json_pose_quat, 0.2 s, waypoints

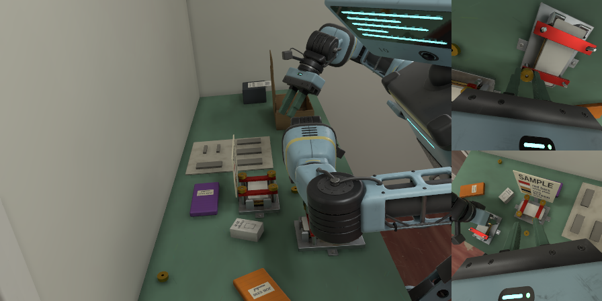R 444 -250 1068, 54 36 -76, 57 -82 0, 26. L 416 -44 887, 0 0 -100, -9 100 0, 24. Base. Camera 524 890 1506, 8 -90 -43, -99 -4 -11
{"right": {"position": [0.444, -0.250, 1.068], "rotation": [0.101, -0.896, -0.279, -0.330], "gripper": 0.026}, "left": {"position": [0.416, -0.044, 0.887], "rotation": [0.001, 0.047, -0.999, 0.000], "gripper": 0.024}, "base": [0.000, 0.000, 0.000]}

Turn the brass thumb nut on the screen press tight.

{"left": {"position": [0.415, -0.044, 0.887], "rotation": [0.001, -0.202, -0.979, 0.004], "gripper": 0.020}}
